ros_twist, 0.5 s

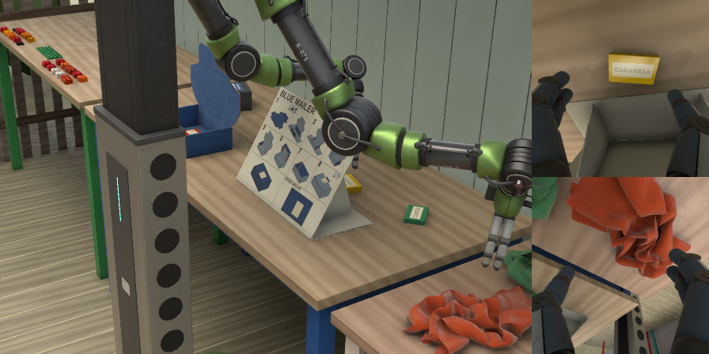R 399 -617 171, -9 11 -99, -76 -65 0, 117, tips 0 -68 146, 12 66 147, -12 67 146. L 550 73 98, -6 7 -100, -32 -94 -5, 122, tips 0 70 145, 12 -69 147, -12 -69 147. Base. Camera -779 -1590 995, 49 77 -42, 85 -53 0

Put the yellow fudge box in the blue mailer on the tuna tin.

right_twist: {linear: {x: 0.000, y: 0.000, z: 0.000}, angular: {x: 0.00, y: 0.00, z: 0.00}}
right_gripper: {position: 0.117}
right_thumb: {thumb_x: 0.000, thumb_y: 0.000, thumb_z: 0.000}
right_index: {index_x: 0.000, index_y: 0.000, index_z: 0.000}
right_middle: {middle_x: 0.000, middle_y: 0.000, middle_z: 0.000}
left_twist: {linear: {x: -0.003, y: -0.004, z: -0.034}, angular: {x: 0.00, y: 0.01, z: 0.01}}
left_gripper: {position: 0.122}
left_thumb: {thumb_x: 0.000, thumb_y: 0.000, thumb_z: 0.000}
left_index: {index_x: 0.000, index_y: 0.000, index_z: 0.000}
left_middle: {middle_x: 0.000, middle_y: 0.000, middle_z: 0.000}
cmd_vel: {linear: {x: 0.000, y: 0.000}, angular: {z: 0.000}}
